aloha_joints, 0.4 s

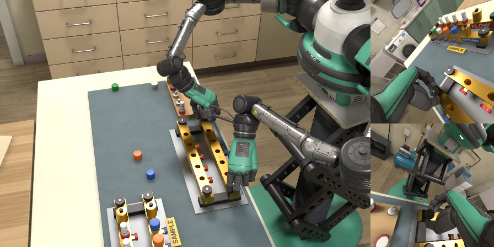R joints 92 39 -103 89 124 -85 -108, 405 -121 76, -1 0 -100, -88 47 1, 23, tips 15 28 124, 24 66 125, 6 65 125, -10 41 66, -22 40 59. L joints 75 44 -88 118 44 -112 131, 438 176 75, 0 -1 -100, -48 -88 1, 24, tips 16 -27 124, 23 -66 125, 7 -64 125, -10 -40 66, -21 -39 60. Torso joints 263. Base. Camera 821 857 945, -26 -72 -65, -94 34 0
[1.314, 0.761, -1.528, 2.051, 0.773, -1.948, 2.288, 0.25, 0.016, -0.027, 0.124, 0.023, -0.066, 0.125, 0.007, -0.064, 0.125, -0.010, -0.040, 0.066, -0.021, -0.039, 0.060, 1.603, 0.685, -1.793, 1.558, 2.162, -1.477, -1.882, 0.24, 0.015, 0.028, 0.124, 0.024, 0.066, 0.125, 0.006, 0.065, 0.125, -0.010, 0.041, 0.066, -0.022, 0.040, 0.059, 0.263, 0.000, 0.000, 0.000]

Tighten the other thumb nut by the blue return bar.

[1.344, 0.838, -1.576, 2.133, 0.705, -1.818, 2.099, 0.20, 0.015, -0.031, 0.124, 0.024, -0.063, 0.125, 0.006, -0.061, 0.125, -0.010, -0.040, 0.066, -0.021, -0.039, 0.060, 1.599, 0.774, -1.786, 1.640, 2.161, -1.344, -1.700, 0.07, 0.016, 0.034, 0.123, 0.024, 0.063, 0.125, 0.006, 0.061, 0.125, -0.010, 0.040, 0.066, -0.021, 0.039, 0.059, 0.263, 0.000, 0.000, 0.000]
